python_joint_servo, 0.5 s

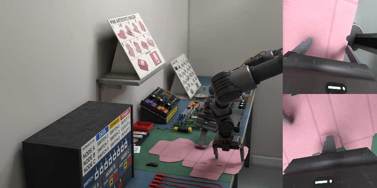R joints 59 5 -95 44 -40 0 33, 608 -25 30, 16 42 -89, 99 -4 16, 0. L joints 67 17 -119 83 -35 -5 64, 440 68 21, -7 -35 -94, -100 0 7, 110. Torso joints 927. Base. Camera 58 1805 814, 42 -87 -27, -90 -43 -1
right.servo_j([1.037, 0.092, -1.652, 0.762, -0.703, -0.002, 0.577])
right.gripper.move(0.000)
left.servo_j([1.168, 0.288, -2.082, 1.444, -0.608, -0.090, 1.110])
left.gripper.move(0.110)
torso.move(0.927)
base.move(0.000, 0.000, 0.000)

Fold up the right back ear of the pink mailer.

right.servo_j([1.031, 0.069, -1.659, 0.714, -0.696, 0.019, 0.564])
left.servo_j([1.162, 0.276, -2.083, 1.410, -0.614, -0.052, 1.102])
